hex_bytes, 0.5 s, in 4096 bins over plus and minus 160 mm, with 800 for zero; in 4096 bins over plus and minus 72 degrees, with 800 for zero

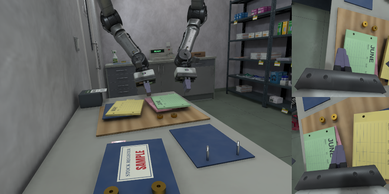R -1 185 802, 17 76 -62, -99 13 -12, 0. L 181 186 824, -2 76 -64, -99 -12 -12, 0. Base. Camera 1119, -2 25 97, 100 7 0

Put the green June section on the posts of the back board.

7157EC9057FA8017FBFFF71181E91A7FF80E802FEA800800800
